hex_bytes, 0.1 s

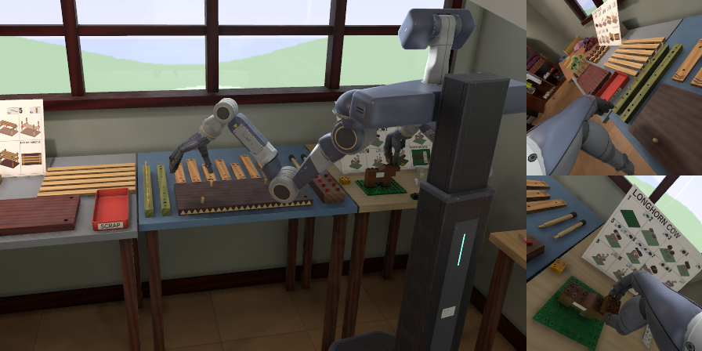R 507 684 1799, 0 100 0, -21 0 98, 25, tips 15 27 124, 23 67 125, 7 67 125, -10 42 56, -22 42 51. L -211 637 1531, 0 100 0, 99 0 -13, 96, tips 15 12 123, 21 -106 124, 4 -106 125, -13 -107 122, -28 -104 102. Base. Camera 804, 1 39 92, 100 -3 0

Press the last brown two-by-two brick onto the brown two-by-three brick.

800800800800800800E41800800800800800800800800800800800800800800800800800800800800800000800800800800800800800800800800800800800800800800800800
